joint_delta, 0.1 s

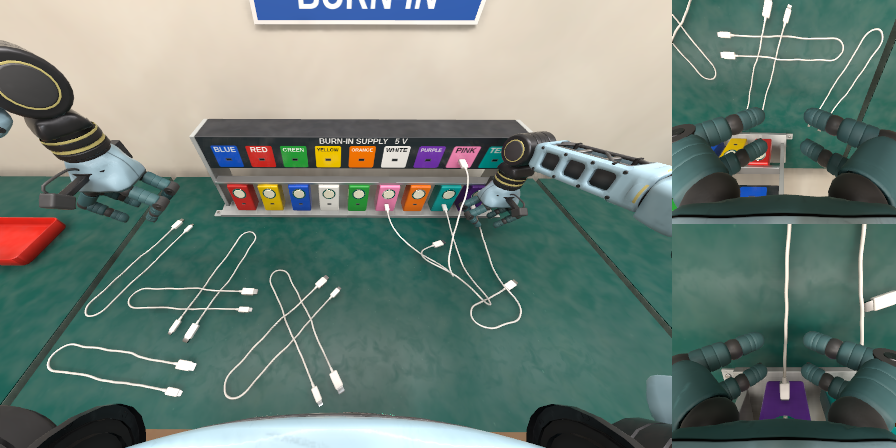R joints 100 53 -117 68 104 -81 -77, 530 -404 40, -10 -1 -99, 1 100 -1, 33, tips 19 -25 110, 19 25 109, -19 25 109, -19 -25 109. L joints 132 76 -114 112 105 -101 -54, 407 345 213, 0 0 -100, 0 100 0, 33, tips 19 25 110, 19 -25 110, -19 -25 110, -19 25 110. Torso joints 625. Base. Head 0 50. Camera 131 0 521, 64 0 -77, 0 -100 0

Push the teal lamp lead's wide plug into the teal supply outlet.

R558625494709456488644499t500500500i500500500m500501500r500500500 L500500500500500500500501t500500500i500500500m500500500r500500500 E500500
